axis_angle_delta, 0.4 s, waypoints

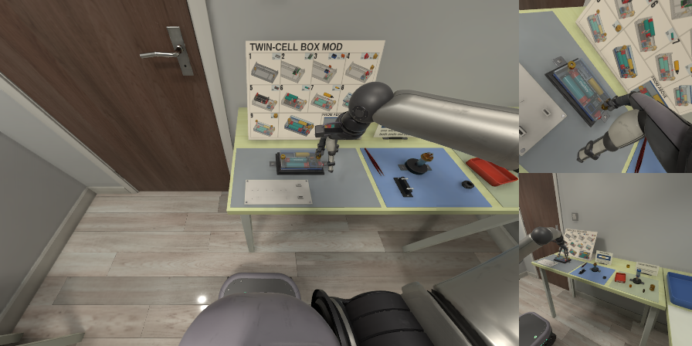R 444 -186 73, -34 -1 -94, 94 4 -34, 80, tips 13 -7 104, 20 86 105, 6 86 106, -8 34 55. Base. Camera 123 -1 457, 58 1 -82, 1 -100 0

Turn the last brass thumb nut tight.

position: 2.2 -3.4 -0.1; rotation: 0.00 0.00 1.00 61.2; gripper: 8.0; thumb: 0.0 0.0 0.1; index: 0.0 -0.1 0.0; middle: 0.0 0.0 0.0; ring: 0.0 -0.1 0.0
base: 0.0 0.0 0.0
